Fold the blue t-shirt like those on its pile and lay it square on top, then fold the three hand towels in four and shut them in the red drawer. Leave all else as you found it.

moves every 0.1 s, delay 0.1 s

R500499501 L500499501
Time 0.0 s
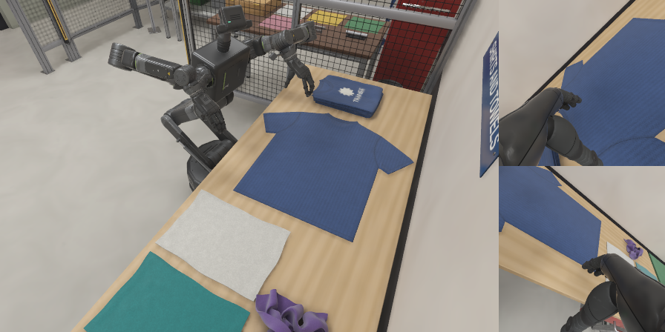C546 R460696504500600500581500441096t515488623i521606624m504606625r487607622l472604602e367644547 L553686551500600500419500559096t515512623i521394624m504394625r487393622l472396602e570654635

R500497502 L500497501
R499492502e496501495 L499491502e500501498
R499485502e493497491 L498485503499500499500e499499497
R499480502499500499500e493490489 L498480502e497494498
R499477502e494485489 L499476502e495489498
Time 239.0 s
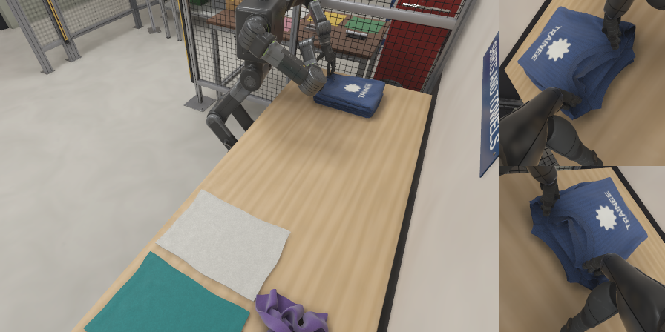C546 R582720622473596505595527485096t515488623i521606624m504606625r488607622l472605602e567672544 L606720666482596521437473573096t515512623i521394624m504394625r487393622l472396602e584644747

R499472500500499500500t500516501i500485501m500489500r500489500l501492505 L499471499t500490501i500511501m500512500r500511500l500508504
R499471499500496499500t500515501i500486501m500488500r500489500l501492504 L500470499500501499500t500488501i500512501m500512500r500511500l500510505
R499479497500492498500t500513500i500488500m500488500r500489500l500495503 L501478498499502499500t500487500i500512500m500512500r500511500l500510504
R500483494500489498500t500513500i500487500m500488500r500489500l500495503 L504481495498502499500t500488500i500511500m500512500r500511500l500512502
R500485492501487498500t500513500i500488500m500488500r500489500l500491503 L507482492498503499500t500488500i500511500m500512500r500511500l500511501
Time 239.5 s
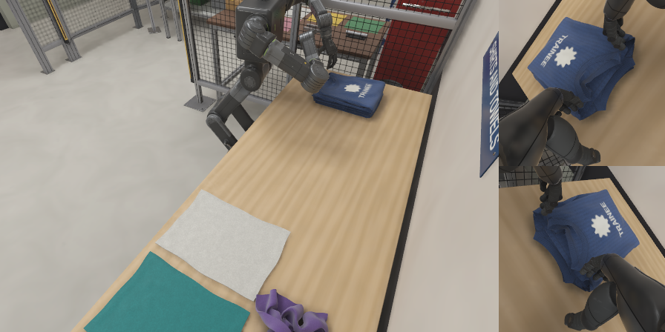C546 R582710622475597503596526490072t515505624i521589625m504593625r488594622l473597606e569667544 L606709665484597520438474574076t515499625i521408626m504407625r487406622l473408608e582641749

R499486489501486497500t500512500i500488500m500488500r500489500l500490503 L511483489498503498500t500487500i500511500m500512500r500511500l500511500
R499488487501486497500t500503500i500495500m500488500r500488500l500489501e496485480 L514485487497503498500t500489500i500511500m500512500r500512500l500503500
R498489485501485497500t500502500i500496500m500495500r500490500l499493499 L516486485497503498500t500498500i500502500m500501500r500507500l500502500
R498490483500484497500t500502500m500495500r500495500 L518488483497504498500t501484497i500509498m500504499r500506500l500503500
R499491482500484496500r500497500l500500499 L519490481497504498500t500498500i500503500m500503500
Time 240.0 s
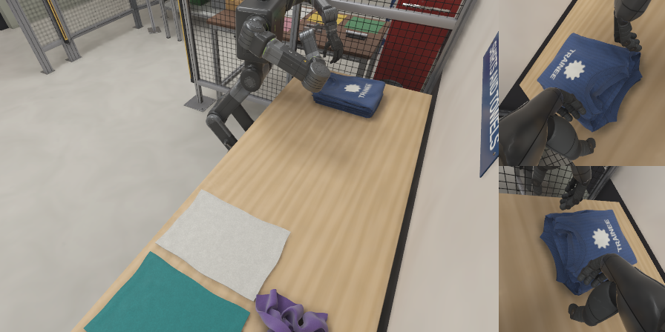C546 R582703616479598498597521516043t515517624i521575625m504575625r488576622l473580610e567660534 L612701660488598516441479578043t515483624i521424626m504424625r487423622l473421609e585640746

R499493481501484496500i500498500m500499500l500497500 L519492481497504498500t500498500i500503500m500502500
R498495482501484497500t501514497i500491498m500496499 L519494481497503498500t501485496i500510498m500506499e515500486
R498496483501484497500t500503500i500498500m500499500 L518496481497504498500t500502500i500499500m500501500e515499485
R499497484502483498500t500498500i500502500 L516498480498505498500i500498501
R499498485502483499500 L515499481498505499500
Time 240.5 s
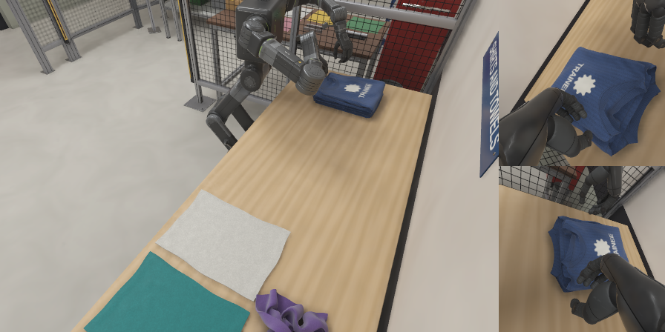C546 R582700607487599494589514544027t516527623i521568624m504572625r488573622l472576609e558655520 L623698649492599512447485583023t516469622i521433624m504429624r488426622l473424609e594641739

R499498484502483499500 L516498479498504499500i500498500
R499499484502483499500 L516499479498504499500
R499499484502483499500 L515499477498505499500
R499498484502483499500 L515499477498505499500
R499498485502482499500 L515499476498505498500
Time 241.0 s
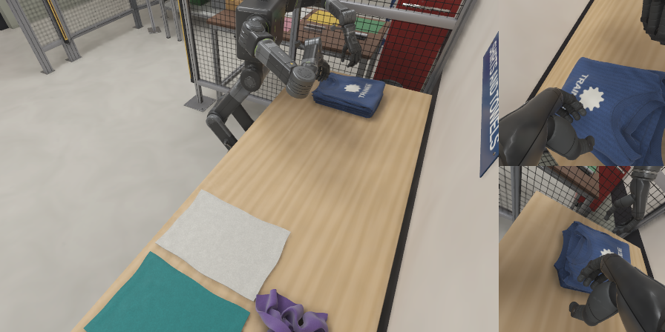C546 R582700599491599494570511570037t515521624i521573625m504572625r488573622l472576609e546651509 L632698638494599509454489588037t515479624i521427625m504427625r488426622l473424609e602643730

R498499485502482499500 L515499476498505498500
R498499485502483499500 L514499475498505499500
R499499485502484499500 L514499475498505499500
R499498485502483499500 L514499475498505499500
R499498486502483499500 L513500475498505499500
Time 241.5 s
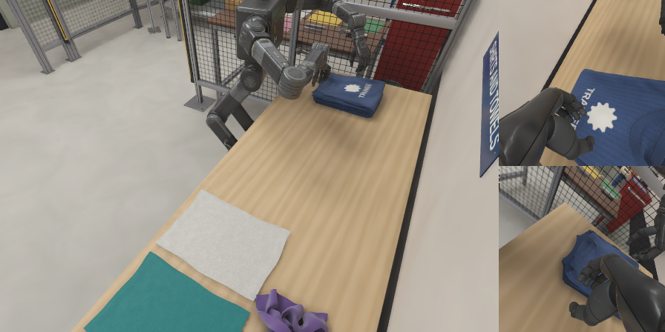C546 R582699591495600495545507589037t515521624i521573625m504572625r488573622l472576609e537648503 L641698625496600506463493592037t515479624i521427625m504427625r488426622l473424609e609645718

R499499486501484499500e493495496 L513500474498504499500e511500475
R499499486501484499500 L513500474498504499500
R499499487501484499500 L513499474498504499500
R498499488502485500500 L511500475499504499500
R499499488502486500500 L511499475499504499500
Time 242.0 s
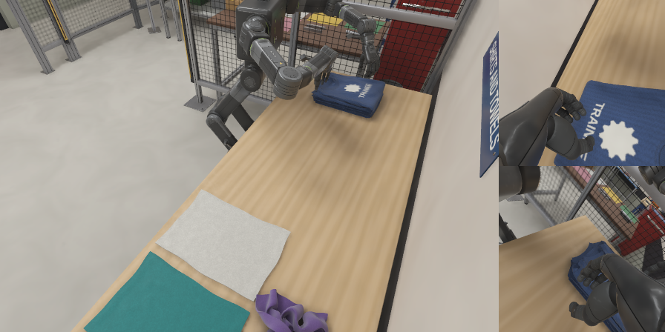C546 R582699583498600497516504599037t515521624i521573625m504572625r488573622l472576609e533647501 L648698611497600504470496595037t515479624i521427625m504427625r488426622l473424609e614646705

R499499488501486499500 L511499475498504499500
R499499489501486499500 L511500476498504499500
R499499490501487499500 L510500477498504499500
R499499490501488499500 L510500478498504499500
R499499491501489500500 L509500480499503499500
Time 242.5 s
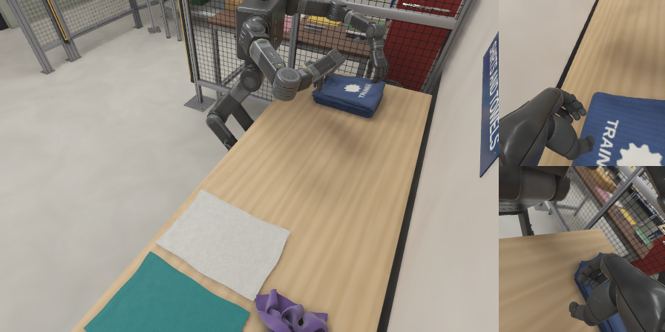C546 R582699577499600500490500600037t515521624i521573625m504572625r488573622l472576609e532648500 L655699597499600501478498597037t515479624i521427625m504427625r488426622l473424609e617648690

L505499488
R500500499500498500500
hold
R499499502
hold
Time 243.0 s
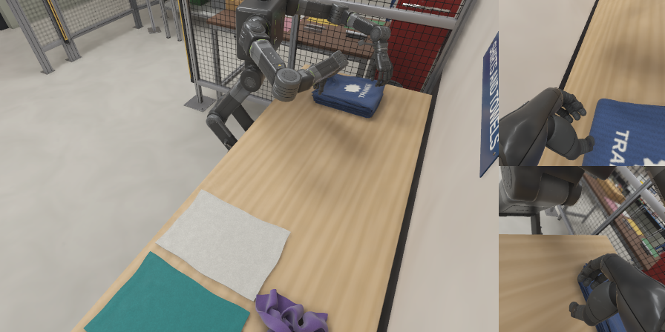C546 R582699574500600501480499598037t515521624i521573625m504572625r488573622l472576609e532648501 L657699592499600501480499598037t515479624i521427625m504427625r488426622l473424609e617649683

hold
hold
R499499502 L499499502
hold
hold
hold
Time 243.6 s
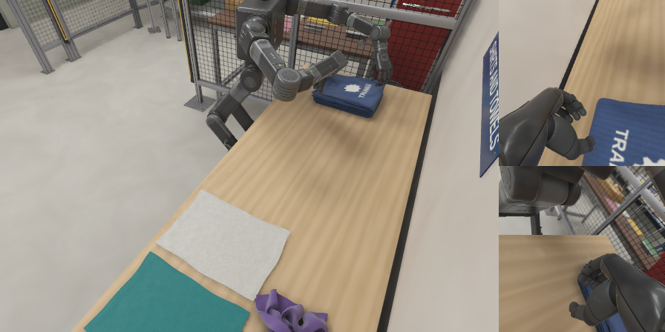C546 R582699575500600501480499598037t515521624i521573625m504572625r488573622l472576609e533648501 L657699592499600500480499598037t515479624i521427625m504427625r488426622l473424609e617649684

L500499501 B500499499
B500495497
B501489494
R499499499 B501483490
B502477487
B502472484
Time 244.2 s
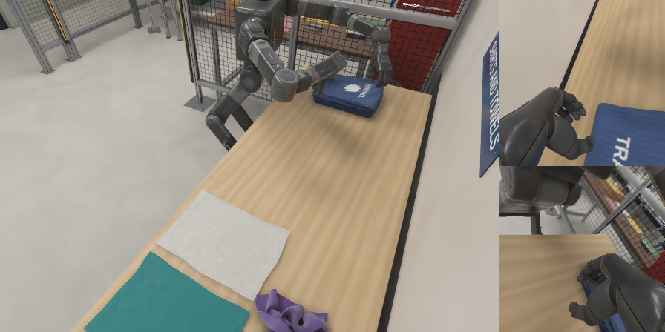C546 R580699570500600500482500598037t515521624i521573625m504572625r488573622l472576609e529648497 L656699586499600500482500598037t515479624i521427625m504427625r488426622l473424609e617649678

B502467481
B502462477
B503458474
B503453472
B503449470
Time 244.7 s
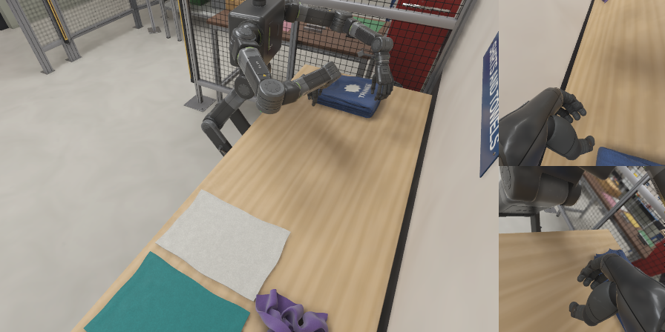C546 R570699548500600500490500599037t515521624i521573625m504572625r488573622l472576609e514648478 L647699558499600500490500599037t515479624i521427625m504427625r488426622l473424609e616649652

B502445468
B502442466
B503439464
B503437462
B503435462
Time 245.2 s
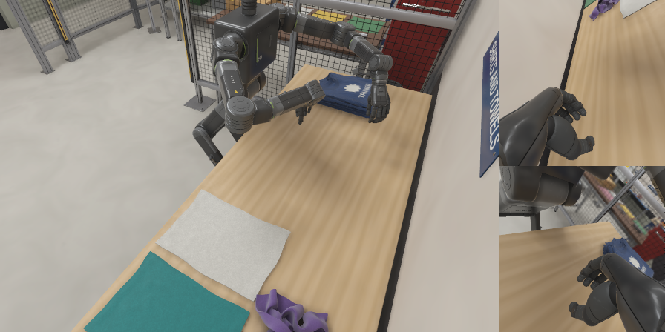C546 R550699513500600501502499600037t515521624i521573625m504572625r488573622l472576609e486648451 L628699513500600501502500600037t515479624i521427625m504427625r488426622l473424609e608649611

B503434461
B503433460
B503433460
B503432460
B503433461
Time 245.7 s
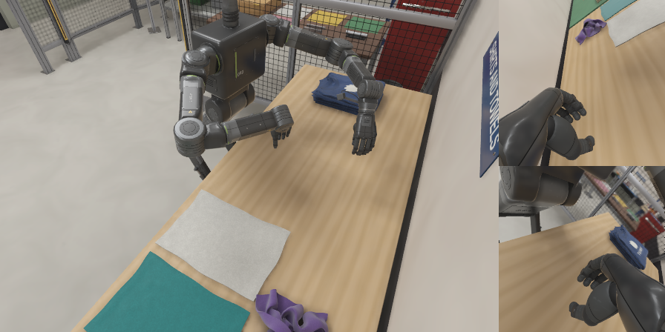C546 R522699475500600501517499599037t515521624i521573625m504572625r488573622l472576609e449648423 L598699464500600501517499599037t515479624i521427625m504427625r488426622l473424609e594649564

B503434461
B503435461
B503437463
B503439465
B503443466
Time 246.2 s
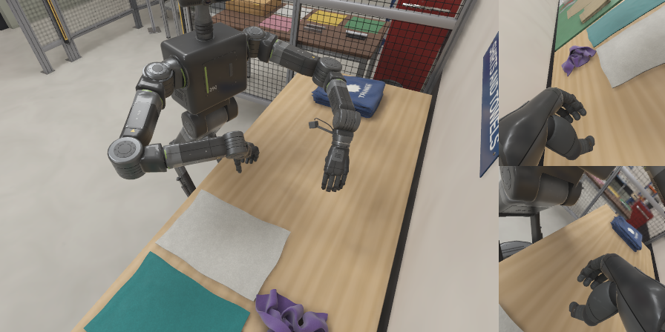C546 R488699442500600501531499595037t515521624i521573625m504572625r488573622l472576609e409648402 L562699420500600501531499595037t515479624i521427625m504427625r488426622l473424609e572649520

B502447468
B502450470
B503455474
B503460476
B502464479
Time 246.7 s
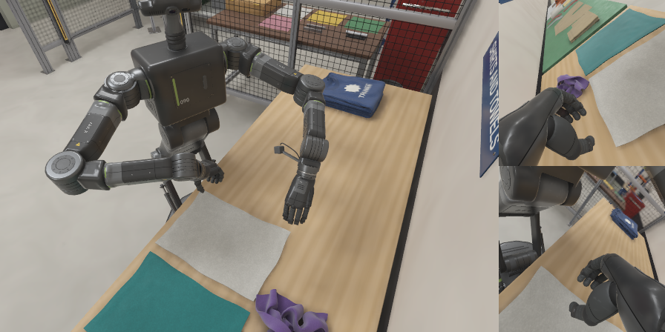C546 R458699420500600501542499591037t515521624i521573625m504572625r488573622l472576609e375648389 L529699390500600501541499591037t515479624i521427625m504427625r488426622l473424609e551649488

B502468481
B502474485
B501480488
B500485491
B500491494
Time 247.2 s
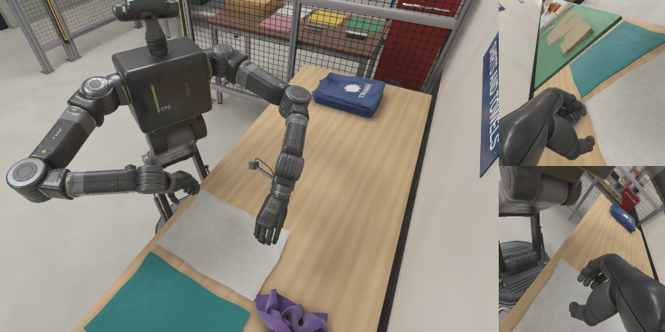C546 R440699409500600501547499588037t515521624i521573625m504572625r488573622l472576609e355648383 L509699374500600501547499588037t515479624i521427625m504427625r488426622l473424609e537649471

hold
hold
R501501502 L501501502
R502508503 L501508502
R504517504 L500517501
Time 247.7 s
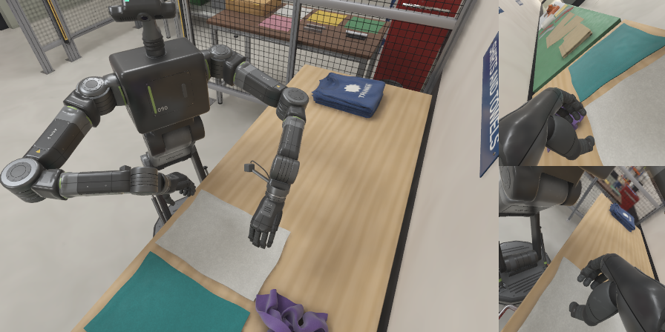C546 R438699408500600501548499588037t515521624i521573625m504572625r488573622l472576609e352649383 L507699372500600501548499588037t515479624i521427625m504427625r488426622l473424609e535649468

R506524505 L501524502
R506527505500501500500 L502527502500501500500
R506528505 L502528503
R506529505499501500500 L501529502499501500500
R504530505 L501530502
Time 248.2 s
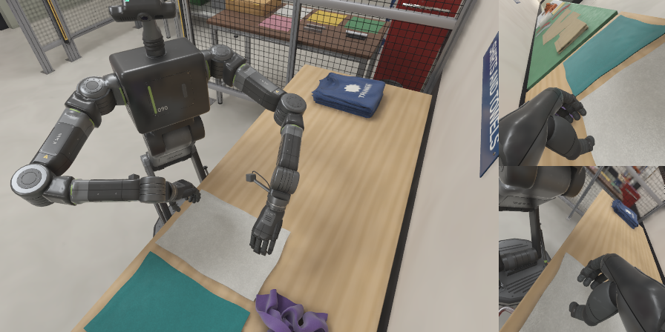C546 R441712410500600501549499587037t515521624i521573625m504572625r488573622l472576609e356655383 L508712373500600501549499587037t515479624i521427625m504427625r488426622l473424609e533656469

R503530504e506511502 L501529502
R502529503 L501528502
R502527502 L500527501e493511498
R501525501 L500526501e492510497
R500521501 L500521501
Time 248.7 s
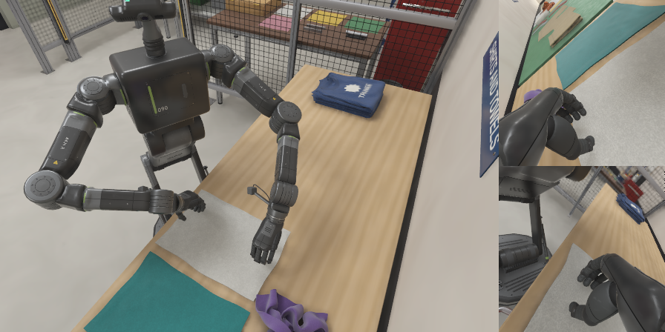C546 R442728411500600500549500587037t515521624i521573625m504572625r488573622l472576609e359662385 L508728373500600501549500587037t515479624i521427625m504427625r488426622l473424609e530664468

R500512502 L500512501
R499504501
R499499501499501500500
hold
R500499501500500500500 L500499502
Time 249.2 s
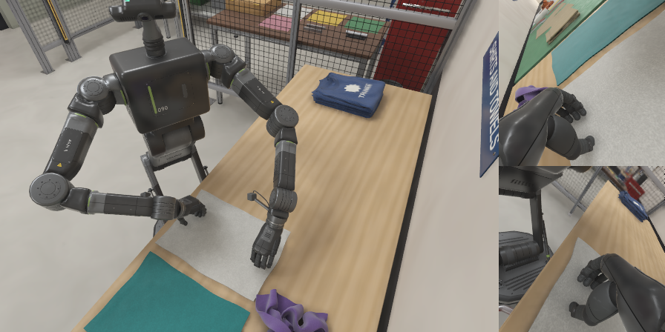C546 R442734411500600500550500587037t515521624i521573625m504572625r488573622l472576609e360665386 L508734373500600500549500587037t515479624i521427625m504427625r488426622l473424609e528666468

hold
hold
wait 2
L499499500
L498499500
R499498500
